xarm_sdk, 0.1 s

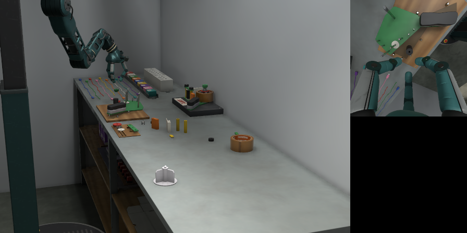R 399 391 967, 0 -1 -100, -100 -1 0, 35, tips 0 -26 152, 22 13 152, -22 13 152. Base. Camera -117 -2298 1526, 29 92 -27, 95 -30 0
arm.set_servo_cartesian([399.4, 391.2, 967.0, -180.0, -0.4, -89.7])
arm.set_gripper_position(202)
arm.move_thumb(0.0, -26.4, 152.3)
arm.move_index(22.1, 12.8, 152.5)
arm.move_middle(-22.2, 12.8, 152.5)
base.move(0.0, 0.0, 0.0)

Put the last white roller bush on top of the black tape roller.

arm.set_servo_cartesian([398.9, 383.1, 964.9, -180.0, -0.4, -90.7])
arm.set_gripper_position(216)
arm.move_thumb(0.0, -27.4, 152.3)
arm.move_index(24.1, 13.7, 152.5)
arm.move_middle(-24.2, 13.8, 152.5)
